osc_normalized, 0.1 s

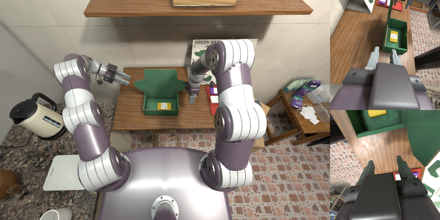R 483 -155 127, -1 0 -100, 100 -2 -1, 66. L 556 221 191, -1 -83 -56, -100 0 1, 34. Base. Head 0 60. Camera 11 0 790, 50 0 -87, 0 -100 0

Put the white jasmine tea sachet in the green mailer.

[0.055, -0.183, 0.002, 0.015, -0.002, 0.014, -0.40, -0.003, 0.001, 0.001, 0.000, 0.000, 0.000, 0.27, 0.000, 0.000, 0.000, 0.000, 0.000]
